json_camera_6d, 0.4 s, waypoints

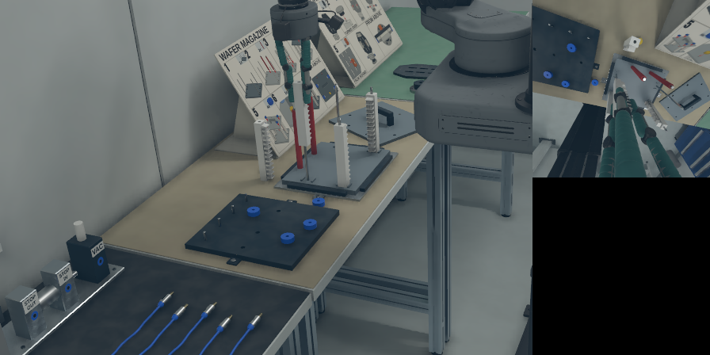R 78 -182 1744, 11 89 44, -52 -33 79, 26. Base. Camera 841, -10 -89 -45
{"arm": {"position": [0.078, -0.182, 1.744], "rotation": [-0.849, 0.310, -0.429, -0.519, -0.326, 0.791], "gripper": 0.026}, "base": [0.000, 0.000, 0.000]}

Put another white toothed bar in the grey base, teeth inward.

{"arm": {"position": [0.085, -0.123, 1.774], "rotation": [-0.849, 0.306, -0.430, -0.518, -0.328, 0.790], "gripper": 0.000}, "base": [0.000, 0.000, 0.000]}
